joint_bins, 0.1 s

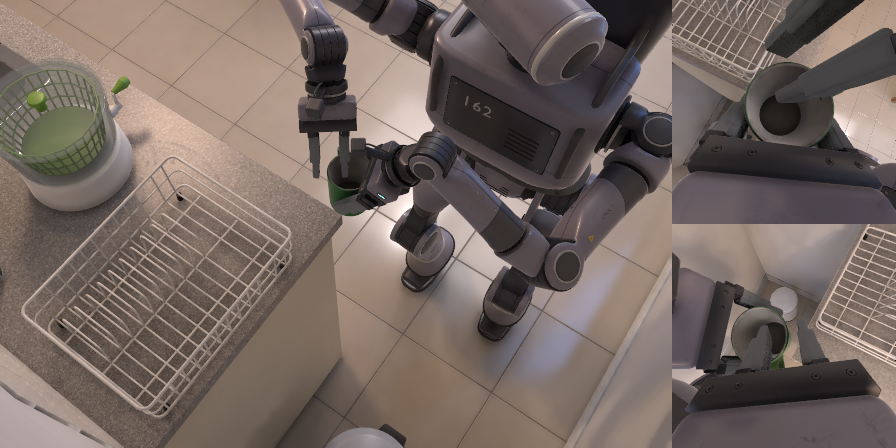R joints -34 126 65 116 -66 62 22, 434 -176 281, 48 37 -79, 60 -80 -1, 38. L joints 82 -4 -52 88 -109 88 10, 419 -145 233, 19 -62 -76, -96 -29 0, 81. Torso joints 376. Camera 921 230 1299, -35 -29 -89, -59 81 -3

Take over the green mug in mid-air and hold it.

132 120 134 130 132 139 127 103 128 128 128 128 128 128 128 193 128
